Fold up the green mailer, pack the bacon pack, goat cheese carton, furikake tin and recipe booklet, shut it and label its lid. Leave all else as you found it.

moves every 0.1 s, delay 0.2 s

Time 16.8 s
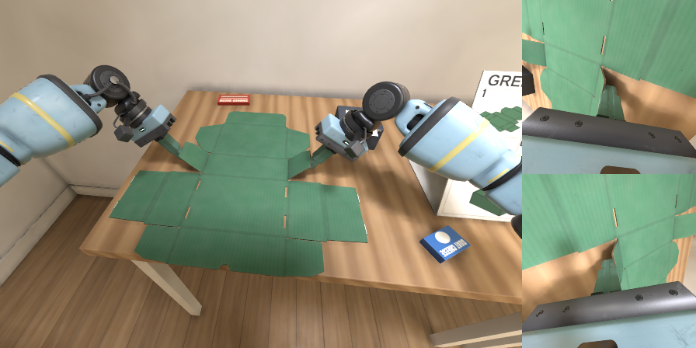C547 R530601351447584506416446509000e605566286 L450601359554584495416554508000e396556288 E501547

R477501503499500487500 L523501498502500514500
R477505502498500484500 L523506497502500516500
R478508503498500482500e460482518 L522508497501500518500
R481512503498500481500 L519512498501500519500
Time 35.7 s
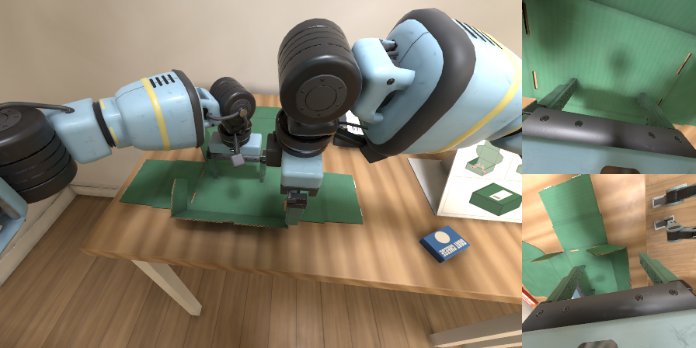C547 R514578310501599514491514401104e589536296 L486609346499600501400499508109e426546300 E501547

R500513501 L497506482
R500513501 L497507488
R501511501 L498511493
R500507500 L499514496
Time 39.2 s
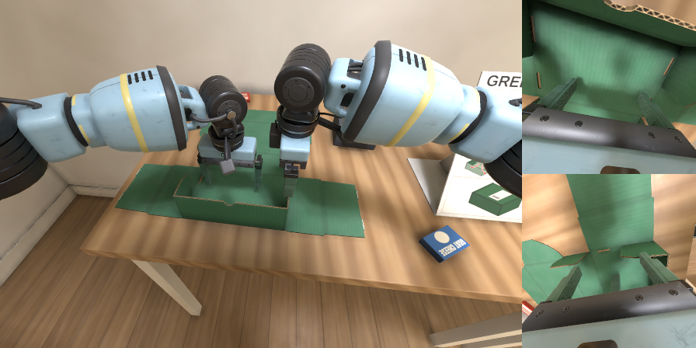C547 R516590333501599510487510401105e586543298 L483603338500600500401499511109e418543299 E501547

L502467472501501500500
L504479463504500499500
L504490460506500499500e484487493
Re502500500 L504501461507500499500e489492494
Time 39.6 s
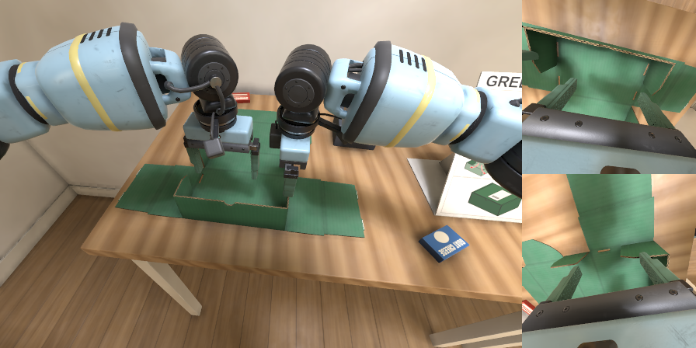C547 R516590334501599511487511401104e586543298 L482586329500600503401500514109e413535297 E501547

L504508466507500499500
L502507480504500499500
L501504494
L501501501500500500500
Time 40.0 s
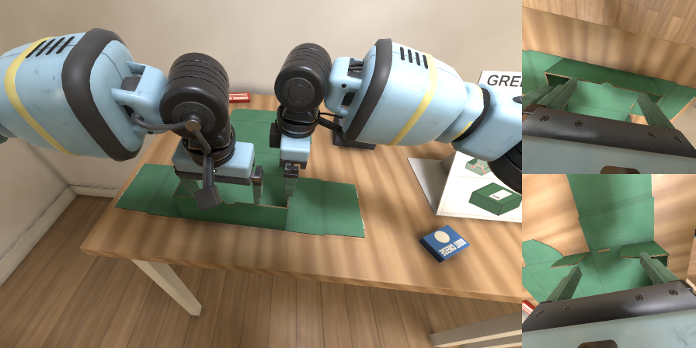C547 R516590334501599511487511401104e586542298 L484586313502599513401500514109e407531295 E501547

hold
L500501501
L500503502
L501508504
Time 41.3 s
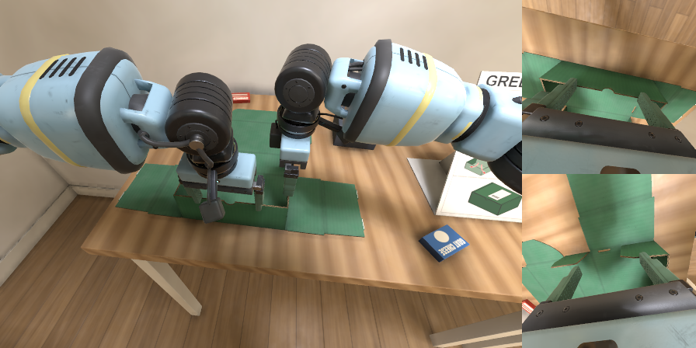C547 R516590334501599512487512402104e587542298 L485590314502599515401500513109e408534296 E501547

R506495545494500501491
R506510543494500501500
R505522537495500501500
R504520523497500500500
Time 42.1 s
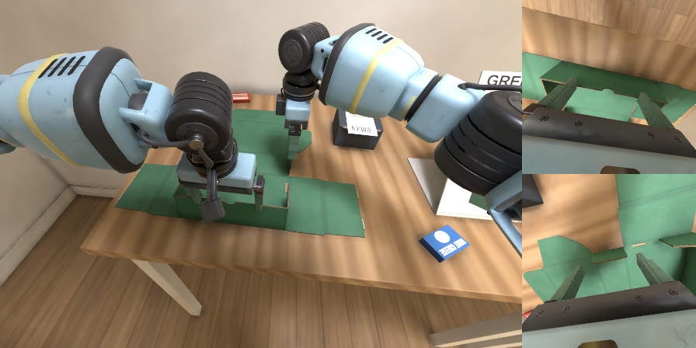C547 R520590358500600500487500401094e570542301 L485590314502599515401500513109e408533295 E501547

hold
R500502503
R500503503
hold
hold
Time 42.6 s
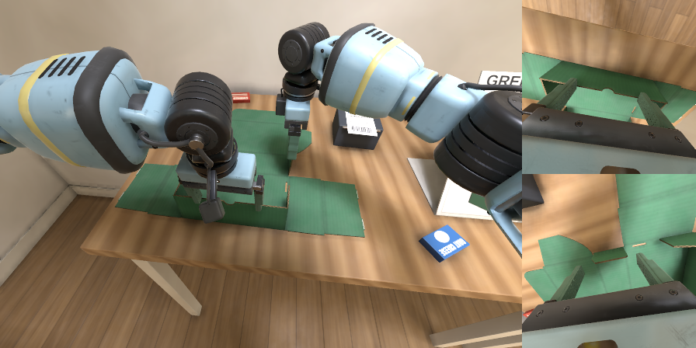C547 R520590358500600500487500401094e570542301 L485590314502599515401500513109e408533295 E501547

R500502502
hold
R500505502
R500514502
R500523502499500500492
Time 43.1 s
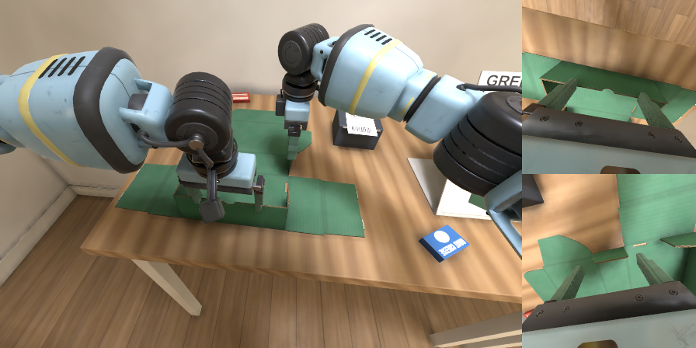C547 R519591359500600500487501401094e570542301 L485590314502599515401500513109e408533295 E501547

R500527502e500510499
R500523503
R501513502
R500505502
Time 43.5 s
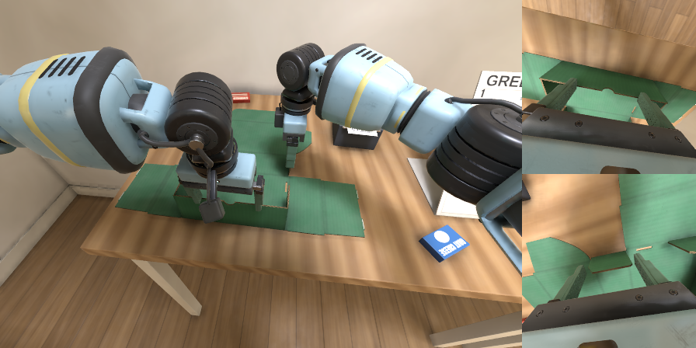C547 R519600359500600500487500401086e570546301 L485590314502599515401500513109e408534295 E501547

hold
R500501502500500500480
hold
hold
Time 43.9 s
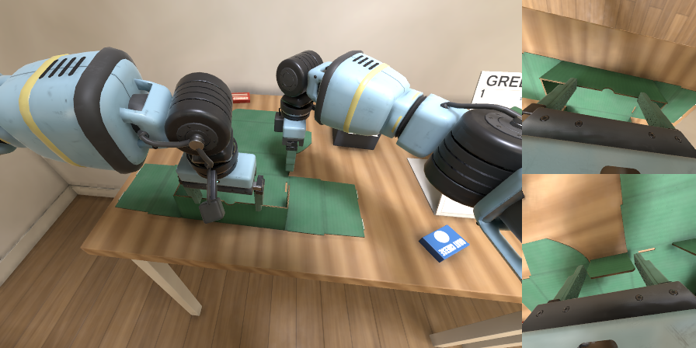C547 R519602359500600500487500401086e570548301 L485590314502599515401500513109e408533295 E501547

hold
R501501501501500500500
R500500500506500500492
R500498498511500499500
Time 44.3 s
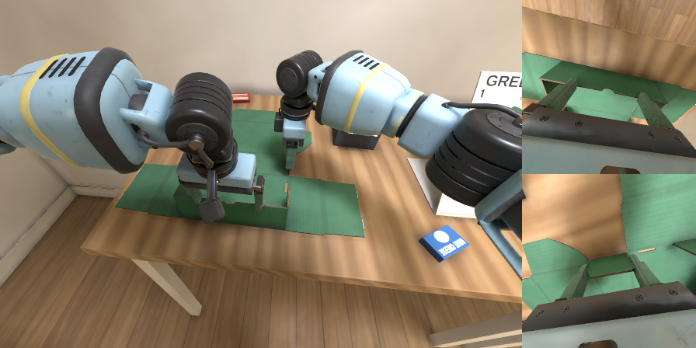C547 R519601359501600501487501401072e570547301 L485590314502599515401500513109e408534295 E501547

R500497497514500498500
R500498496515500498500
R499498496515500498500
R499498496515500498500
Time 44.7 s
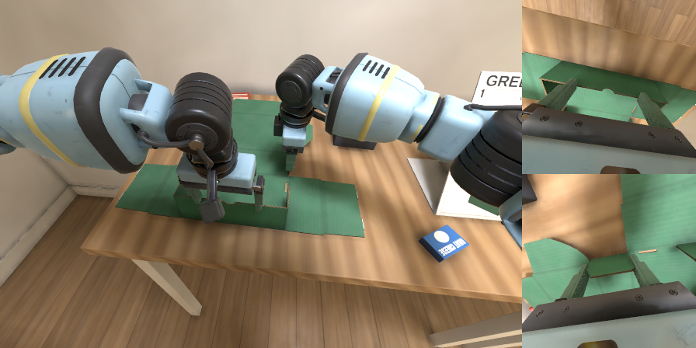C547 R519600357502599516487516402071e578547300 L485590314502599515401500513109e407534296 E501547

R499499495516500498500e513495497
R499499494514500498513
R498500490507500499500
R497500485499500500500
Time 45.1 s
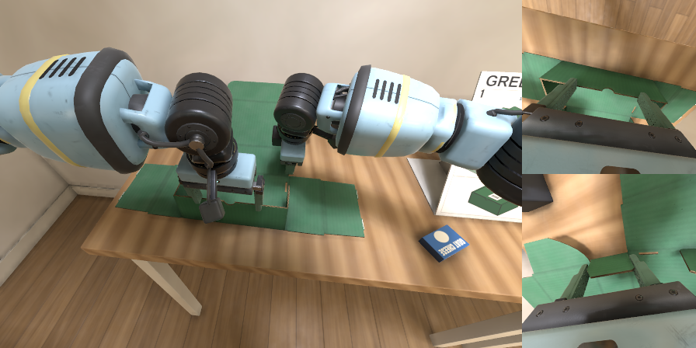C547 R519598355505592539488540409071e585545298 L485590314502599515401500513109e407534296 E501547

R497495483490500501500
R497493482482499502500
R497492481479499503500
R497494480479500503500
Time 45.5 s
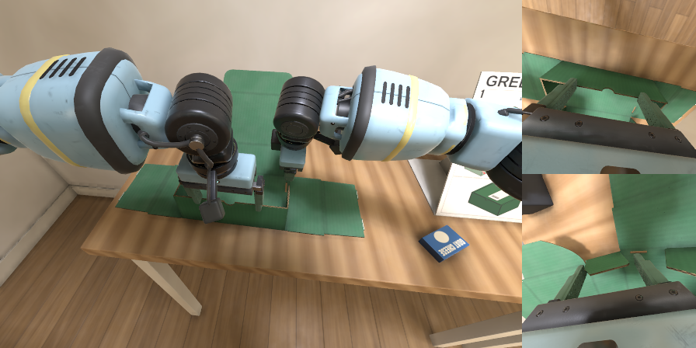C547 R518595349505592539487539409086e587544298 L485590314502599515401500513109e407534295 E501547

R497495480479500503500
R496496479479499503500
R496498479479499502500
R497500480481500502500e493501502
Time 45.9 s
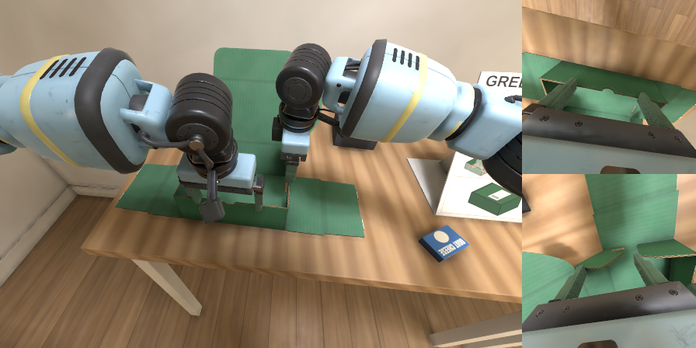C547 R517591341501599513486513402085e585543298 L485590314502599515401500513109e408534296 E501547

R497504481485500502500
R497507482490499501500
R497511484495499501500
R498514486500500501500
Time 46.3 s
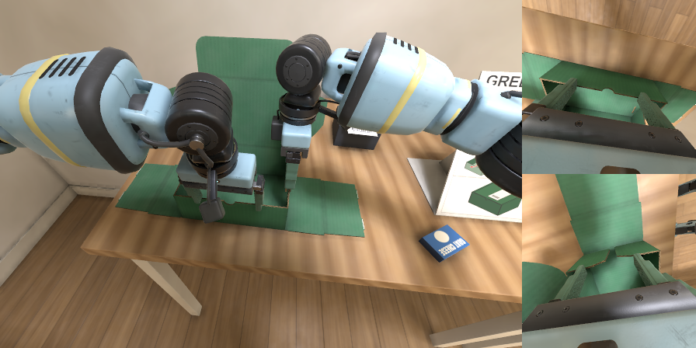C547 R516589333499600493486493401084e583542299 L485590314502599515401500513109e408534296 E501547

R499515492505500500500
R500514499507499499500
R500513499502499499500
hold
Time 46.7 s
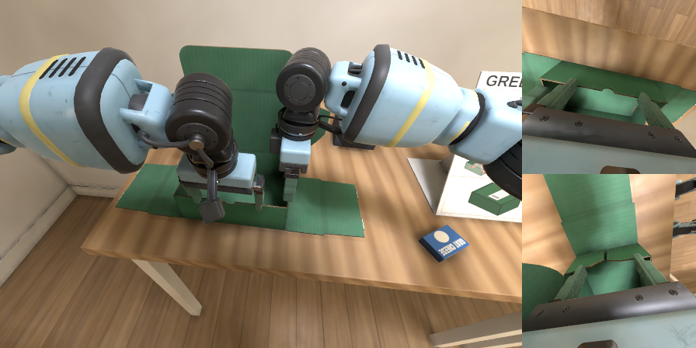C547 R515591328499600499486499401084e586544298 L485590314502599515401500513109e408534296 E501547

hold
L489497506498500500490
L475482510497500501471
R500513500 L460480514496500500500
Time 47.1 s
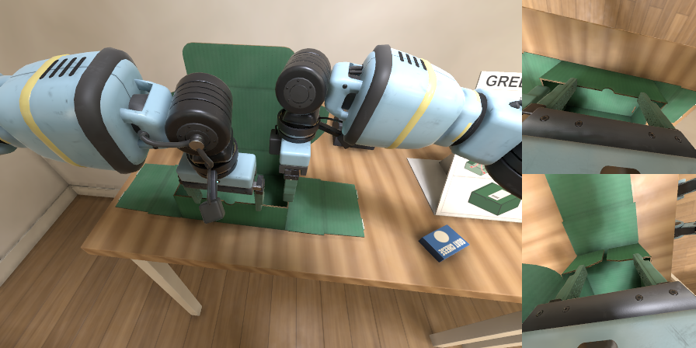C547 R515591328499600500486500401083e587544298 L484590314502599514401500514109e407534296 E501547

L451488515495500500473
L447496516495500501500e463500478
L446498516496500501475
L447498516496500501500
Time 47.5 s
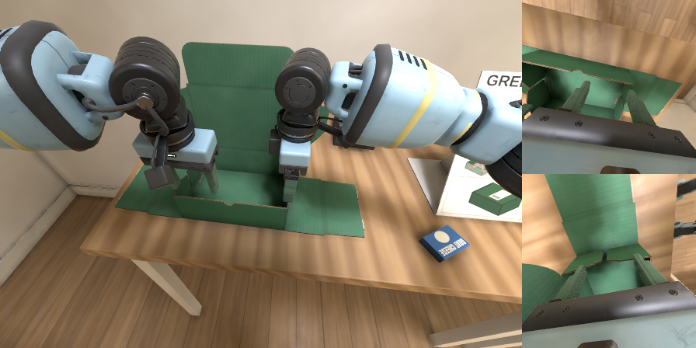C547 R515591327499600500487500401084e587544298 L466583319501600508401500513061e395532289 E501547

L447499517495500501478
L448503519496500501500
L450509522497499501486
L453516525e488507489
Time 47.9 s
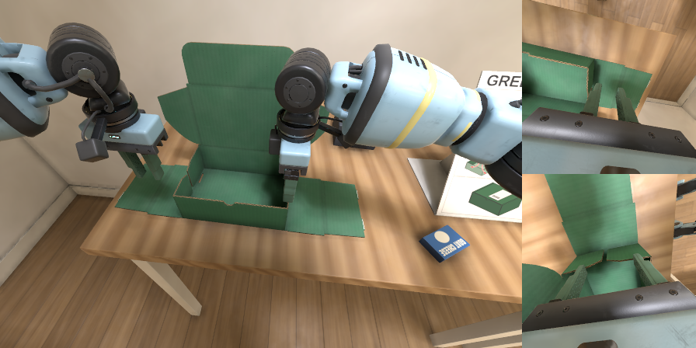C547 R515591327500600500487500401084e587544298 L445582325501600503401500514027e382533280 E501547

L456521527500500500493e492505492
L459525527e496509497
L462530527500500500495e499512500
R500513500500500500500 L473542519
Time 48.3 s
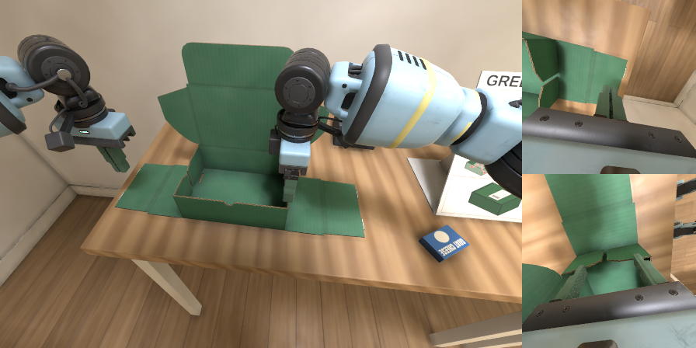C547 R515591327500600500487500401084e586544298 L425588334500600500401500513002e377537275 E501548

L486546512
L496539505
L499524502
L500511501
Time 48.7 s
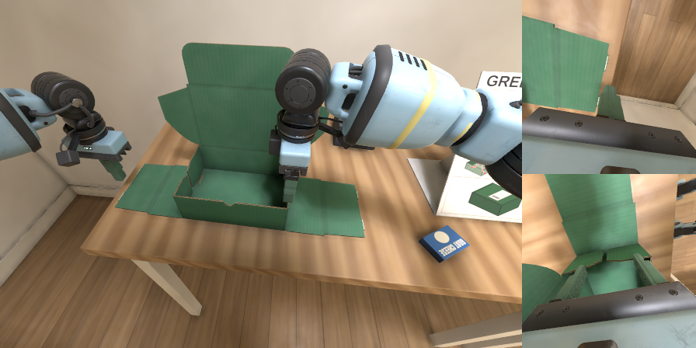C547 R515591327499600500487500401084e587544298 L412605342501600499401501513000e377544275 E501547

hold
hold
L503502500
L506501500
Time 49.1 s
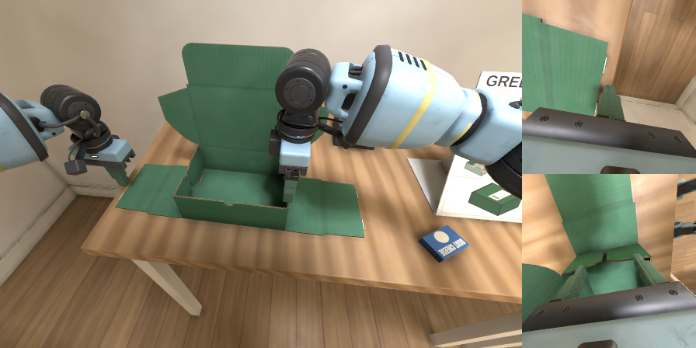C547 R515591327499600500487500401084e587544298 L412611343500600500401500513000e377546275 E501547

L509501500
L509501500
L506500500
L505499500
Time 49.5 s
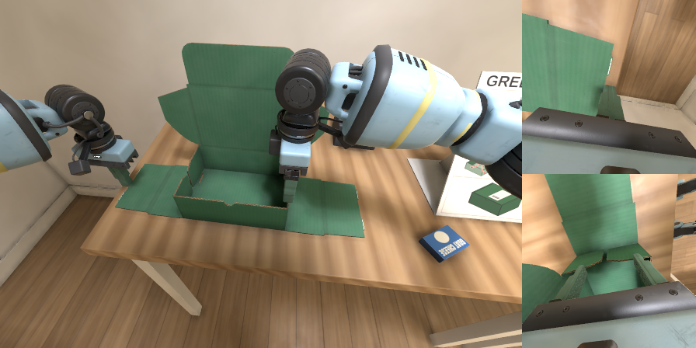C547 R515591327499600500487500401084e587544298 L414610343500600500401500513000e378546276 E501547

L505497500
L505495500500501499500
L506493500
L507490500
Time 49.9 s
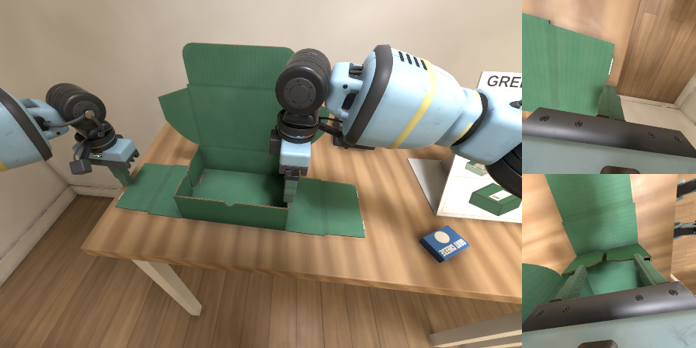C547 R515591327500600500487500401084e587544298 L414610342499600500401499513000e378546276 E501547

L509487500
L510485499
L512484499499501497500
L515484499499501494500
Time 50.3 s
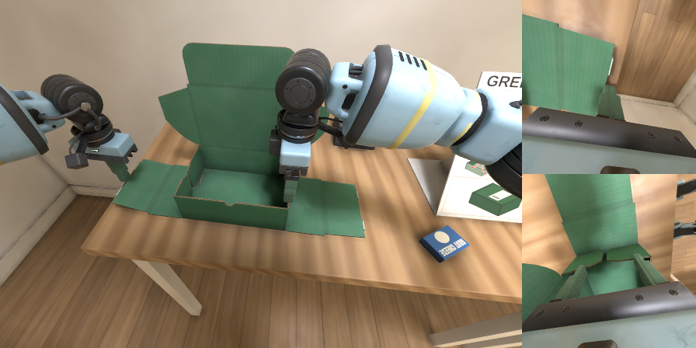C547 R515591327500600500487500401084e587544298 L415605342499600500401499513000e378544276 E501547

L517485499500500489500
L520487500502500486500
L522493502504500483500e491501490
L523499503506499481500
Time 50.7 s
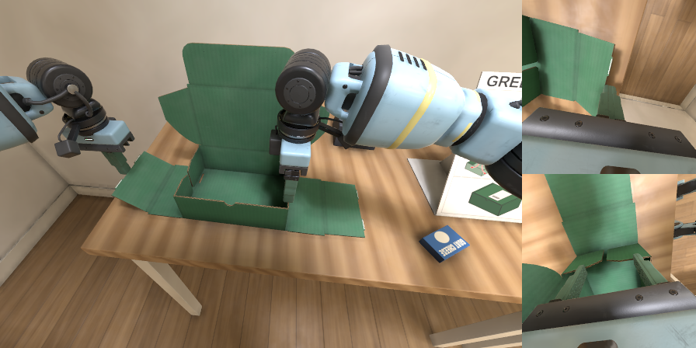C547 R515591327500600500487500401084e587544298 L419598342506600500401506513000e378542275 E501547

L519510505507498481500
L516518506508497482500
L513522506508496483500
L511522505508495484500
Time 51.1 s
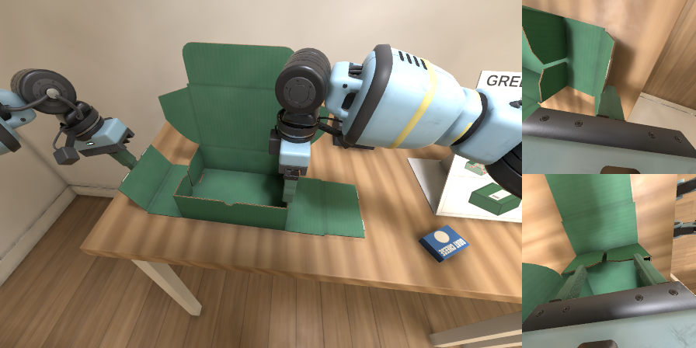C547 R515591327499600500486500401084e587544298 L427598343533594511406532513000e373545271 E501547

L511524505507495487500
L512522504505496490515
L516512502502498495500
L520499499500500499529
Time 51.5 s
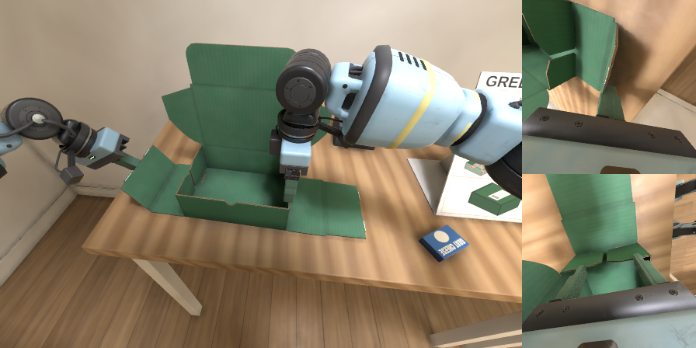C547 R515591328499600499487499401084e587544298 L429601346551583525414549512000e368551264 E501547

L523490499500500502500
L518482501501499503511
L520482499501500504500
L526483499501500506500
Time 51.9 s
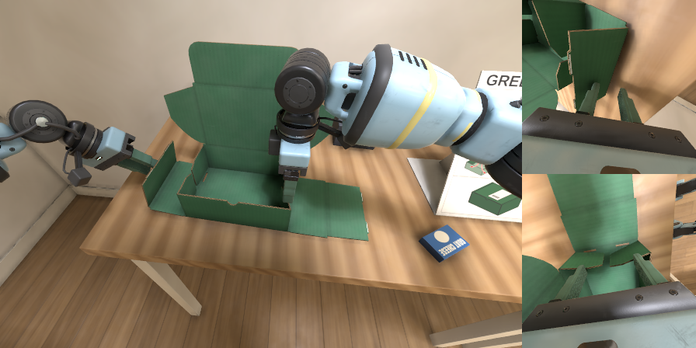C547 R515591327499600500487500401084e587544298 L435598345553580527416552511039e368551263 E501547

L530486498500500506500e511487516
L531490498501500506507
L533495497501500505500
L534499497500500503510
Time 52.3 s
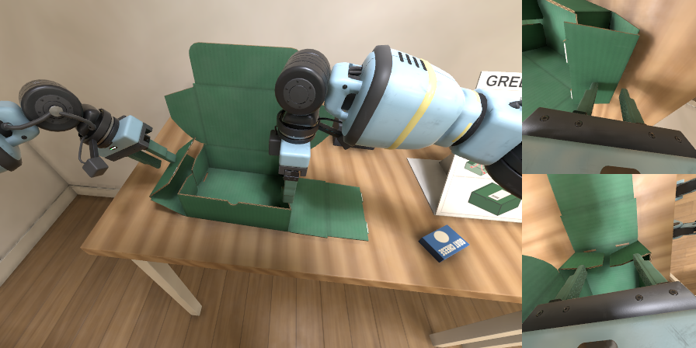C547 R515591327499600500487500401084e587544298 L446591344547584528412546512046e371547268 E501547

L534500497
L531502497500500502500
L519506499501500507500
L506510501501500513492
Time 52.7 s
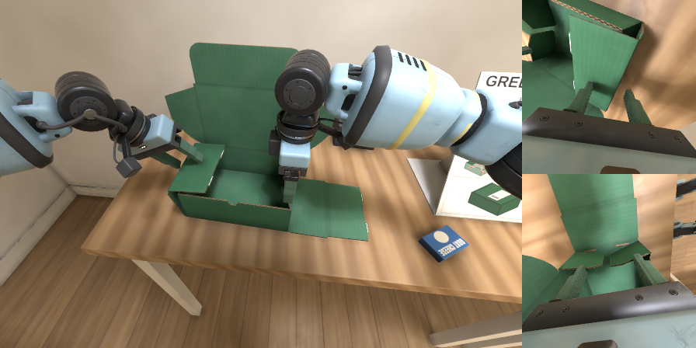C547 R515591327499600500487500401084e587544298 L461590342544585529410542512056e377545276 E501547

L499513502502500516500
L498514502502500516486e514491512
L497515502502500516500e515491512
L496515502502500516500
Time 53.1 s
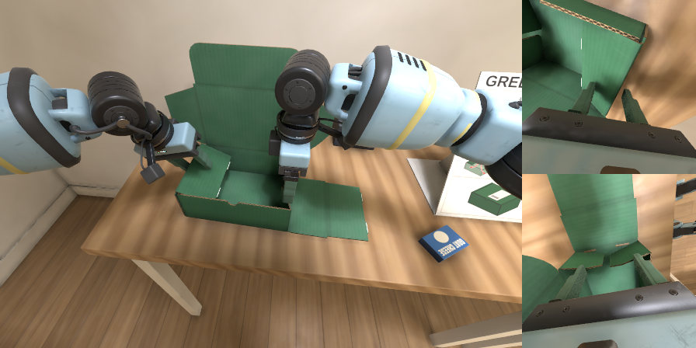C547 R515591327499600500487500401084e587544298 L464593341528591531404525513042e384543282 E501547

L496518502501500512500
L497522503501500507494
L497525502500500505500
L496525502500500505490
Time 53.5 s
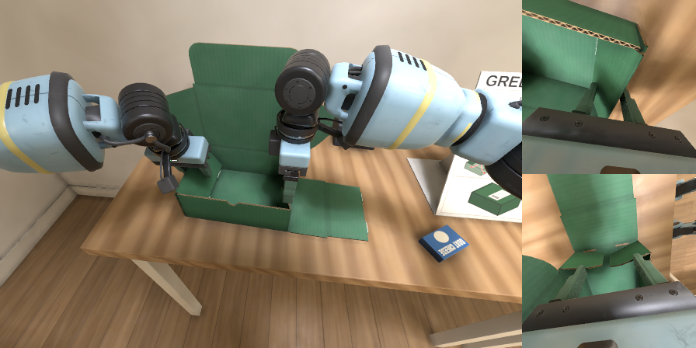C547 R515591327499600500487500401084e586544298 L463598341511594533401506514041e390541287 E501547

L494517502
L492508503500499502490
L492502503
L490501503500499501491
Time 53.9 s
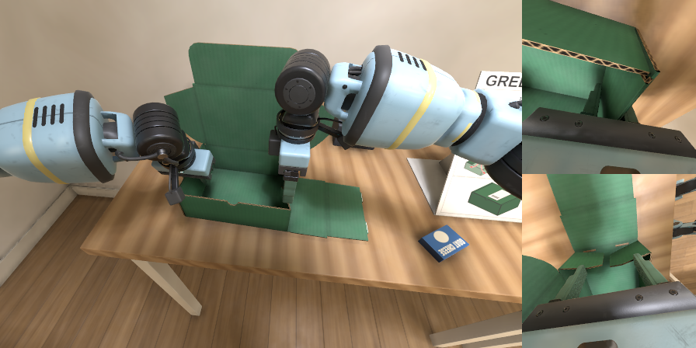C547 R515591327499600500487500401084e586544298 L462606341506594534401501514020e392544288 E501547

L489500504500500500490
L490499504
hold
hold
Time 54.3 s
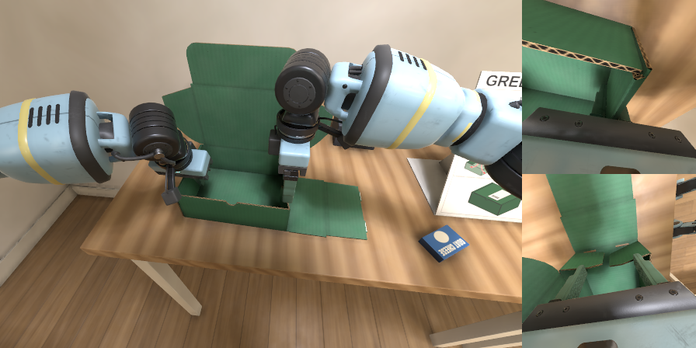C547 R515591327499600500486500401084e586544298 L461606341506594533401501514010e391544287 E501547

L494499504500499501497
hold
hold
hold
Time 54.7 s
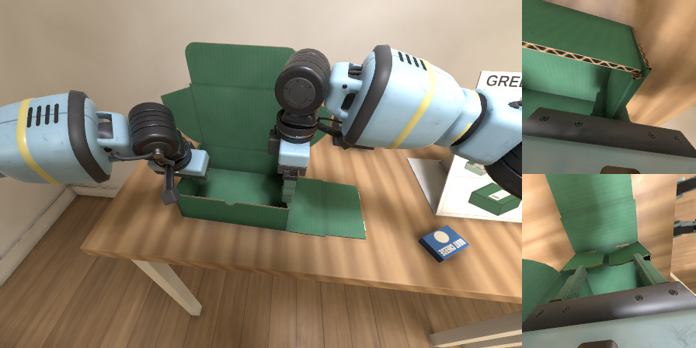C547 R514591327498600500486500401084e586544298 L460606341505594534401500514009e391544287 E501547

hold
hold
L496503504
L497507505500500499500
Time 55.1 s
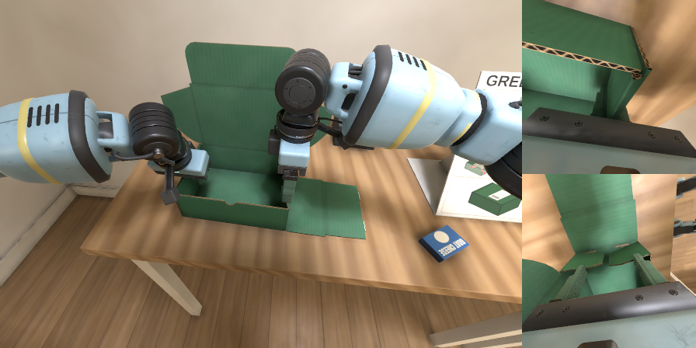C547 R514591327498600500486500401084e586544298 L460606341504594534401499514008e391543287 E501547

L498510505
L498514506500500500500
L499518507500501500500
L500521507
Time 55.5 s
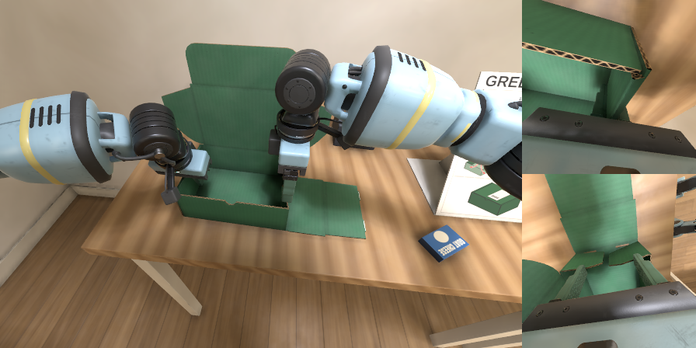C547 R515591328498600500486500401084e587544298 L460607342505594534401500515009e391544288 E501547

L500522507
hold
hold
L499524506
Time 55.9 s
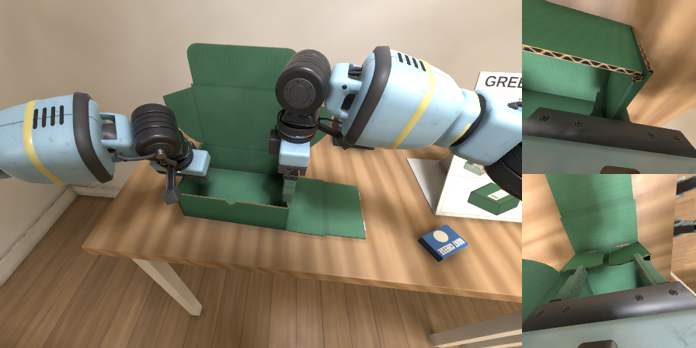C547 R515591328498600500485500401084e587544299 L461607343505594534401500515009e391544288 E501547

L499526506
L499527505
hold
hold
